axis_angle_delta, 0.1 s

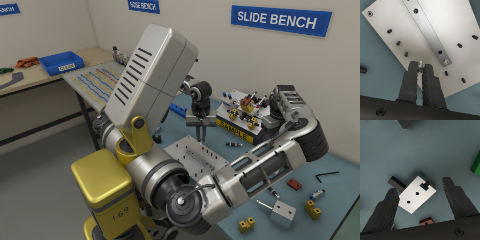R 540 -140 87, 0 0 -100, 95 -32 0, 62. L 340 55 102, 0 1 -100, -71 70 0, 9. Base. Camera -136 -461 659, 49 67 -55, 78 -62 -6

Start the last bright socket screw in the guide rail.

right position: 0.0 0.0 -0.1
left position: -2.0 -5.8 -0.9; rotation: -0.04 0.00 1.00 13.0; gripper: 0.0
base: 0.0 0.0 0.0
